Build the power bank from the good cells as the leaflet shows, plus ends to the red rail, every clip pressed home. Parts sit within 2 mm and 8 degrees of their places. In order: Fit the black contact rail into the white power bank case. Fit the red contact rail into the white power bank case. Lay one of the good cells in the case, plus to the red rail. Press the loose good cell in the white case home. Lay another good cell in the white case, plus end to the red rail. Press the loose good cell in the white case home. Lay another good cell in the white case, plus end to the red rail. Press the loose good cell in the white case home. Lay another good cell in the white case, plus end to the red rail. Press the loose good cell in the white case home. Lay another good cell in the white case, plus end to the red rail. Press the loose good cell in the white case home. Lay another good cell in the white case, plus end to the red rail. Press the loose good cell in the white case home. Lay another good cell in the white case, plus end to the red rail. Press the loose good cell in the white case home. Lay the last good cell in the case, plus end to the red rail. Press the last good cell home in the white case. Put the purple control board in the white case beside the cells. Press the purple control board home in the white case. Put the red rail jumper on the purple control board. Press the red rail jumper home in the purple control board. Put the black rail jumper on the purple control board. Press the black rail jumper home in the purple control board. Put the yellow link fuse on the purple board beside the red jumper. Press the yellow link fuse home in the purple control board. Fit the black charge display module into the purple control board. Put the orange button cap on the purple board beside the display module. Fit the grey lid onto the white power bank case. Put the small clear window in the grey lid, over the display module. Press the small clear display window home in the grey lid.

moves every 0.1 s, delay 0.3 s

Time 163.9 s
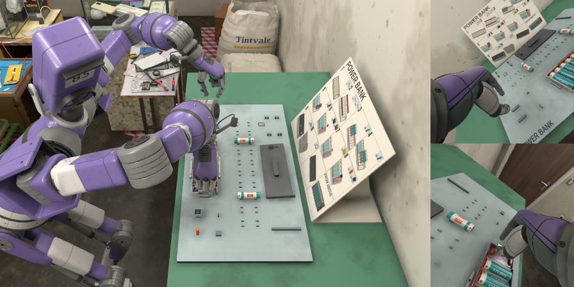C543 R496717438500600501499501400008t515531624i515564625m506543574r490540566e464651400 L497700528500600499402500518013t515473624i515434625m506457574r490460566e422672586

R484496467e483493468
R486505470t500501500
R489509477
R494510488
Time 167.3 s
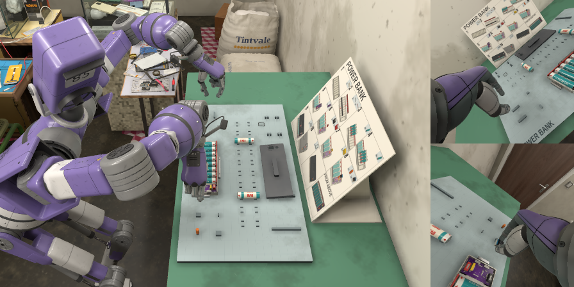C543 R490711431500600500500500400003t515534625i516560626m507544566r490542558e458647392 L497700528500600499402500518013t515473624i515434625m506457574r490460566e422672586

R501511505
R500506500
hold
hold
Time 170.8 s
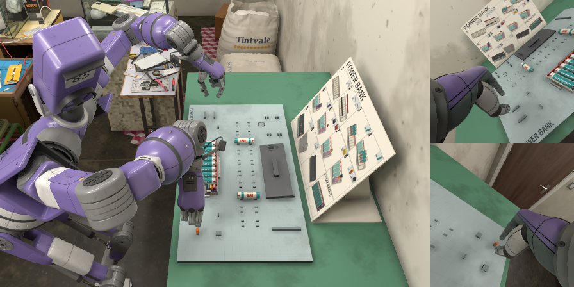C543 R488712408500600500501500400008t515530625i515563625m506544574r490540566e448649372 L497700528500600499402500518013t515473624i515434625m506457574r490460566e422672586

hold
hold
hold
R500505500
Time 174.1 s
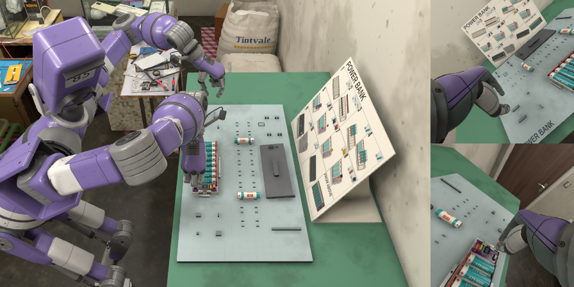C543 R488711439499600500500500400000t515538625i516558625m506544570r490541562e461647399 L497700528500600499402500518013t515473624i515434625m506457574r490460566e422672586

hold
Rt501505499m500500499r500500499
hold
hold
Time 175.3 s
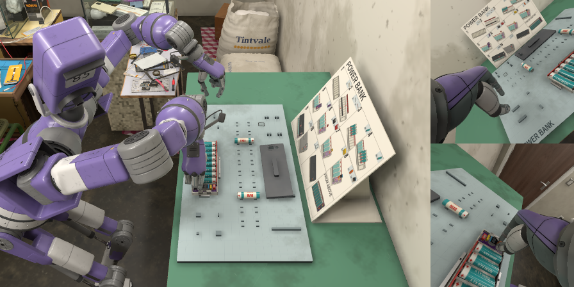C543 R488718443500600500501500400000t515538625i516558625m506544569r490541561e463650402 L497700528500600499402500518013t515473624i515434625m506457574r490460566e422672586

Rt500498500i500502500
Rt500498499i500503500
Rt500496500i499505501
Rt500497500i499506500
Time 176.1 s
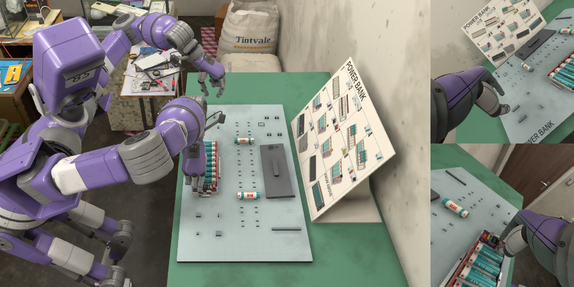C543 R488718443500600500501500400005t515533625i515562625m506544569r490541561e463650402 L497700528500600499402500518013t515473624i515434625m506457574r490460566e422672586

R500491500i500497500m500500502e496492501
R500484500i500498500m500500502r500500501
R500482500t500501500m500500502r500500501
R500486500r500500501
R500492500m500500501r500500501
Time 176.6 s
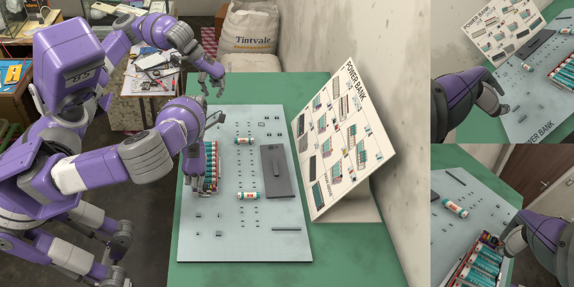C543 R488717443500600500501500400007t515531625i515562626m506544572r490540564e463649402 L497700528500600499402500518013t515473624i515434625m506457574r490460566e422672586

hold
hold
hold
hold
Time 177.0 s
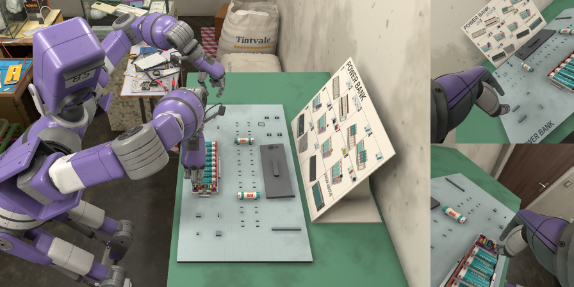C543 R488711443500600500501500400006t515532625i516562626m506544573r490540565e461646402 L497700528500600499402500518013t515473624i515434625m506457574r490460566e422672586

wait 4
Rt500499500i500502500m500500501
Rt499490501i500513502m499501510
Rt499474502i502527502m498512533
Rt500463499i505534500m497541547
Rt501467497i505528497m500554538
Rt501480496i506517496m502548516
Rm503527502
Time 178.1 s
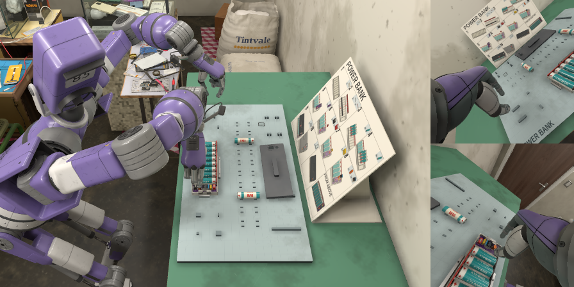C543 R488711443500600500501500400024t514521626i516576628m506545588r490540566e461646402 L497700528500600499402500518013t515473624i515434625m506457574r490460566e422672586

Rm501511499
hold
hold
hold
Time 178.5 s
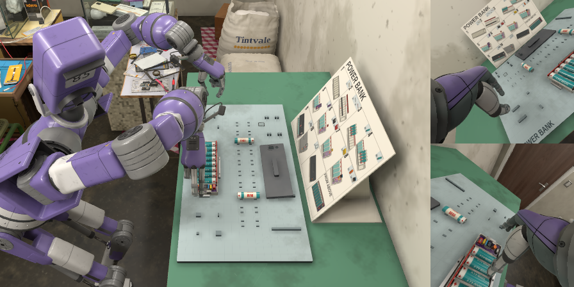C543 R488711443500600500501500400096t515489623i523601626m506603626r490540566e461646402 L497700528500600499402500518013t515473624i515434625m506457574r490460566e422672586

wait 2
R505500502500496500500t500510502i501499500m500495500
R512500505499490500500t500515502i501493500m500490500
R522500508499482499500t500516501i500492499m500488500
R531500510499476499500t500511500m500488500
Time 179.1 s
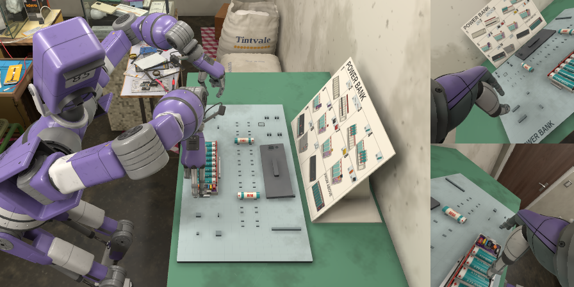C543 R488711443500600500501500400096t515488623i523601626m506606625r490540566e461646402 L497700528500600499402500518013t515473624i515434625m506457574r490460566e422672586

R540500513498468499500t500510500i500493499m500488500
R547500516497462499500t500512500i500489500m500488500e503503506
R552500517497458498500t500513500i500488500m500488500e502503502
R552499517498458497500t500510500i500488500m500488500
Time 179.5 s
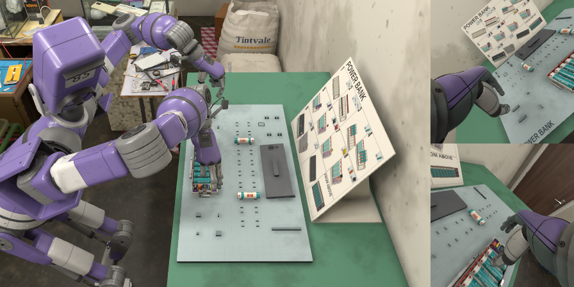C543 R499711447500600499530499405070t515506625i523591625m506591625r490540566e462647404 L497700528500600499402500518013t515473624i515434625m506457574r490460566e422672586

R551500516499459497500t500509500i500488500m500488500
R549500516499460497500t500498500i500498500m500499500
R544500514500464496500t500507498i500496499m500496499r500500499
R539500512500468496500t500501500i500497500m500497500r500500501
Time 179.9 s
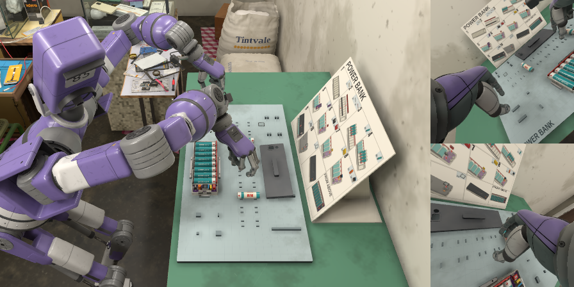C543 R521711455503600496580495440041t515520625i523576625m506576625r490540566e464650406 L497700528500600499402500518013t515473624i515434625m506457574r490460566e422672586

R531502509500474497500t500504500i500496500m500495500r500500501
R523505506501482498500t500499500i500499500m500499500
R514509504501489498500t501511497i500495499m500495498r500500498
R506511502501495499500t500501500i500498500m500498500r499500500
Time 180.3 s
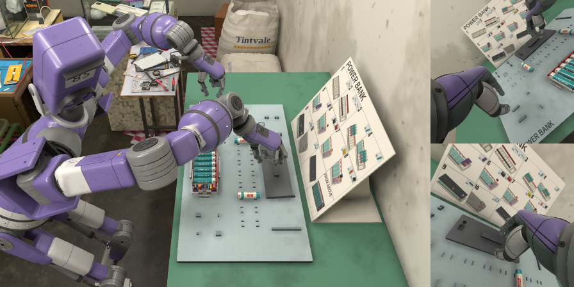C543 R539711461509600497599491487031t515524624i523571625m506570625r490540566e466656403 L497700528500600499402500518013t515473624i515434625m506457574r490460566e422672586

R502507500t500505500i500498500m500498500r500500499
Rt500511497i499494498m500494498r500501498
Rt499497501i500500501m500501501r500500501
Ri500502501
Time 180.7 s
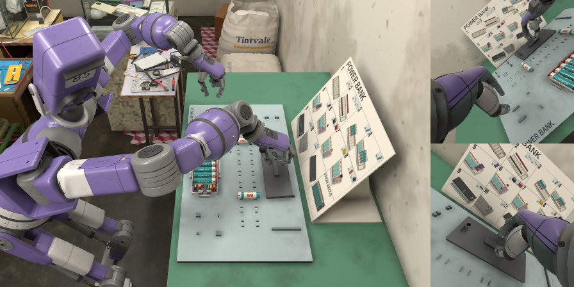C543 R544715462510600499600490501023t516529623i523567625m506567625r490540565e468661403 L497700528500600499402500518013t515473624i515434625m506457574r490460566e422672586

Ri501504501
Rm500501500
hold
hold
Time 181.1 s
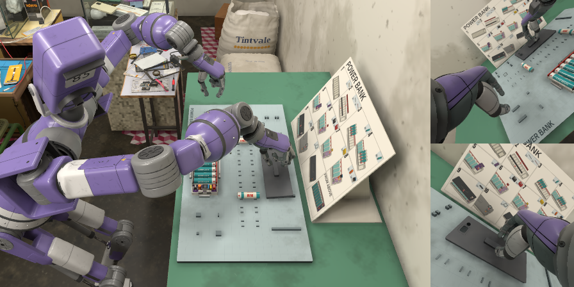C543 R544715462510599500599490501022t515529624i523566625m506567625r490540566e468661403 L497700528500600499402500518013t515473624i515434625m506457574r490460566e422672586

R499505501
R499509501500500501500
R499510500
R500507500t501505500i500498500m500497500
R500505500t501507500i500495500m500495500
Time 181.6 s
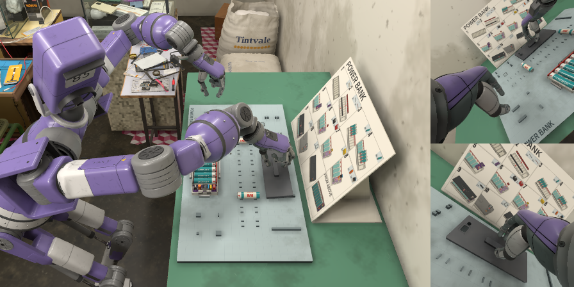C543 R544716462510600500600490501027t514526625i524568625m506568625r490540566e468661403 L497700528500600499402500518013t515473624i515434625m506457574r490460566e422672586

R500503500m500495500
Rt500505500i500495500m500495500
Rt500506500i500495500m500495500
Ri500495500m500499500
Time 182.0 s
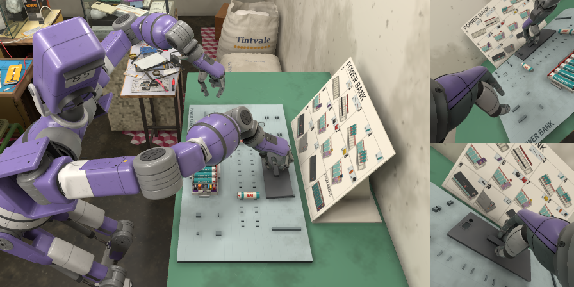C543 R544719462509600500600491501019t515530625i524565625m506564625r490540566e469663403 L497700528500600499402500518013t515473624i515434625m506457574r490460566e422672586

Rt500507500i499500500
Rt500503499i499498499m500498499
Rt500507497i499496498m500495498r500500499
Rt501510496i499493498m500493497r500500497
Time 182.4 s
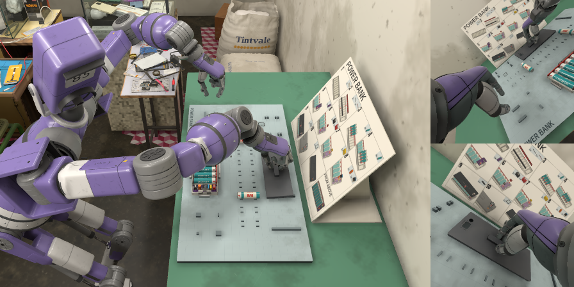C543 R544719462509600500600491501012t515534625i524561626m506561626r490540566e469663403 L497700528500600499402500518013t515473624i515434625m506457574r490460566e422672586

Rt501513495i499493498m500493497
Rr500500497
Rt501512496r500500497
R500500500i499493498
R500493500r500500497
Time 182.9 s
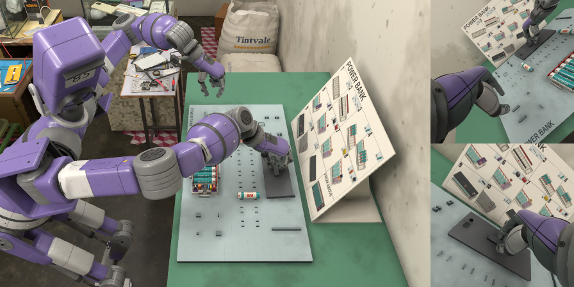C543 R544719462509600500600491501010t515536624i524561625m507561625r490540564e469663403 L497700528500600499402500518013t515473624i515434625m506457574r490460566e422672586

R498484500500501500500
R488475501500504500500r500501497
R476473502500507500500e491476498
R462483504500511500500
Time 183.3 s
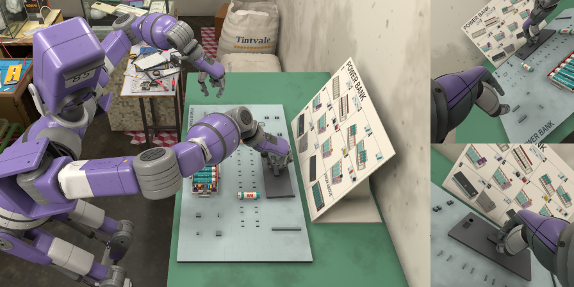C543 R544718462509600500600491501009t515536624i524560625m507560625r490540561e468662403 L497700528500600499402500518013t515473624i515434625m506457574r490460566e422672586

R451494504500514500500r500501498
R445499504500517501500
R447500504500520501500
R454501505500524501500
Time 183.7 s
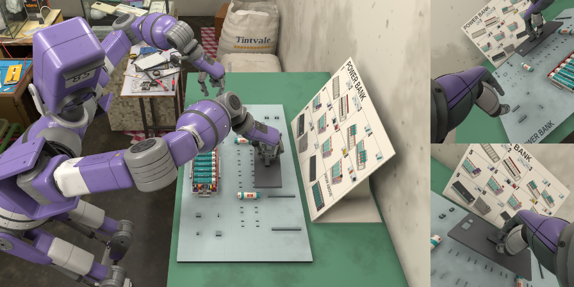C543 R534709463509600499599491491009t515536624i524560625m507560625r490541558e465654401 L497700528500600499402500518013t515473624i515434625m506457574r490460566e422672586

R463501504500528501500
R476500503500531501500
R485500502500532502500r500501500
R491500501500532502500
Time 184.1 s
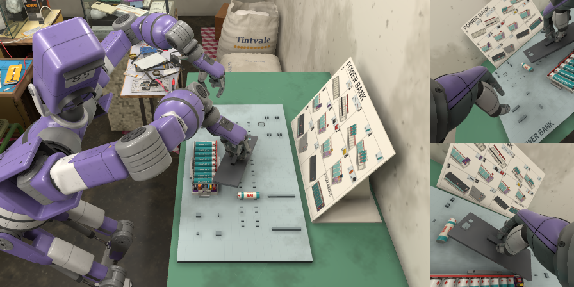C543 R512709465509600497592491462009t515536624i524560625m507560625r490542556e462647404 L497700528500600499402500518013t515473624i515434625m506457574r490460566e422672586

R494501501500532501500
R495501501500532500500
R495500501500532500500
R495500501500532500500
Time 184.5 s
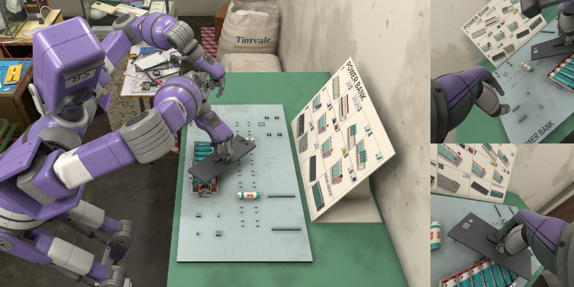C543 R504709465505600494565492425009t515536624i524560625m507560625r490543556e463647416 L497700528500600499402500518013t515473624i515434625m506457574r490460566e422672586

R495500501500531500500e499504521
R494500500500531501500e495497523
R495500500501531500500e493494522
R495500500501531500500e493495521
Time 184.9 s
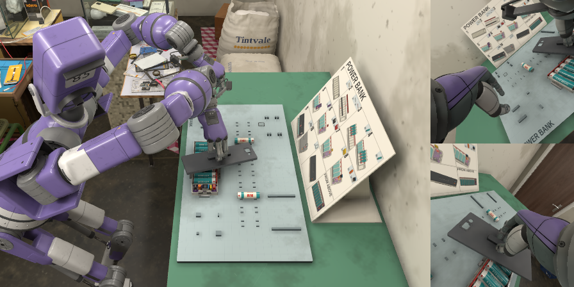C543 R502709465502600493523493403009t515536624i524560625m507560625r490543556e465651427 L497700528500600499402500518013t515473624i515434625m506457574r490460566e422672586

R495499500500531500500e493497519
R495499500500531500500e493498517
R494500500501531500500e495499513
R494500501501531500500e497501510
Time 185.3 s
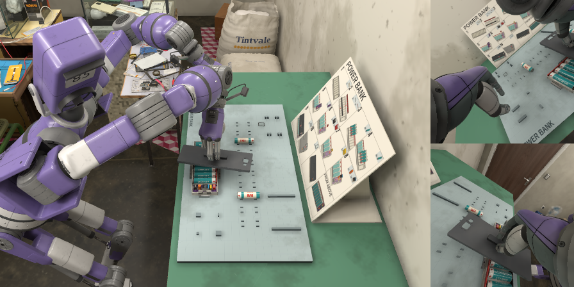C543 R499709465499600494475493404009t515536624i524560625m507560625r490543556e462649436 L497700528500600499402500518013t515473624i515434625m506457574r490460566e422672586

R495500501501531500500e499502505
R494500500500532500500
R494500500500531500500e507504482
R494500500501531500500e511505472
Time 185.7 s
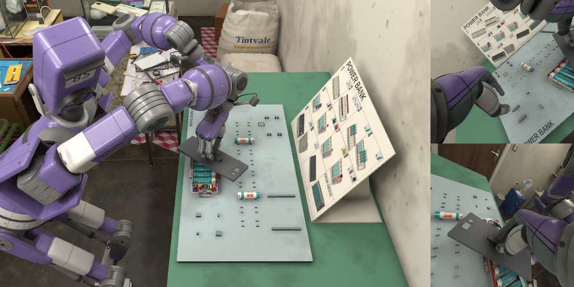C543 R497709466496600495434494425009t515536624i524560625m507560625r490543556e460649442 L497700528500600499402500518013t515473624i515434625m506457574r490460566e422672586

R495501499501531500500e511505467
R495503499500528500500e509505468 L500500500
R495505500500523500500e507505472
R497508501501515500500e506507479
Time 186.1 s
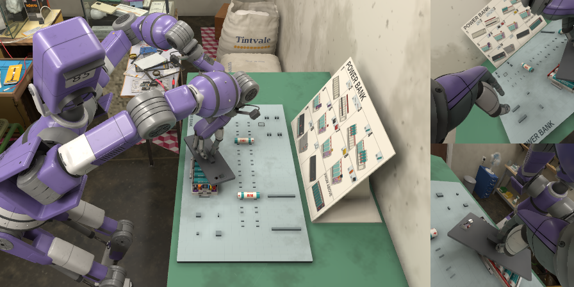C543 R494709466495600498407495465009t515536624i524560625m507560625r490543556e463650436 L497700528500600499402500518013t515473624i515434625m506457574r490460566e422672586

R499509500501506500500e504506489
R500506500e502504496
hold
R500500500
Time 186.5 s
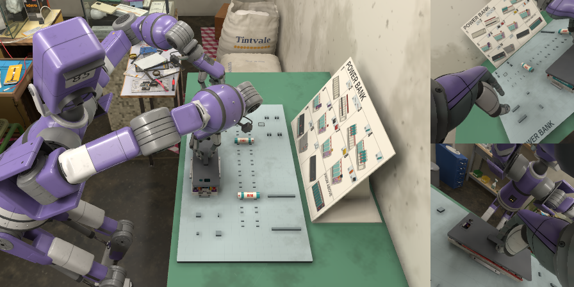C543 R492711466495600499400495497009t515536624i524560625m507560625r490543556e466653424 L497700528500600499402500518013t515473624i515434625m506457574r490460566e422672586

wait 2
R501501499500500501500
R502502499499500502500e503509500
R501504500499500502500e504511499
R500505500e504508499
